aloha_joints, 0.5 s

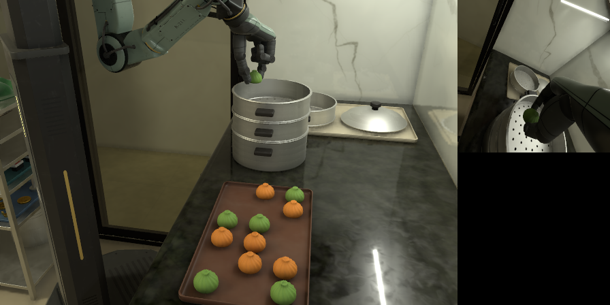R joints 58 -3 130 36 -105 -59, 369 -235 1033, 4 -10 -99, 96 26 2, 17, tips 20 31 148, 20 82 150, 8 53 78, -14 51 69. Torso joints 779. Base. Camera -247 -1131 1336, 46 77 -44, 86 -52 0
[1.011, -0.053, 2.273, 0.625, -1.841, -1.024, 0.15, 0.020, 0.031, 0.148, 0.020, 0.082, 0.150, 0.008, 0.053, 0.078, -0.014, 0.051, 0.069, 0.779, 0.000, 0.000, 0.000]

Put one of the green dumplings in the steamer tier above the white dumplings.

[1.005, -0.073, 2.266, 0.628, -1.814, -1.033, 0.02, 0.020, 0.036, 0.148, 0.021, 0.077, 0.149, 0.008, 0.053, 0.078, -0.014, 0.050, 0.070, 0.779, 0.000, 0.000, 0.000]
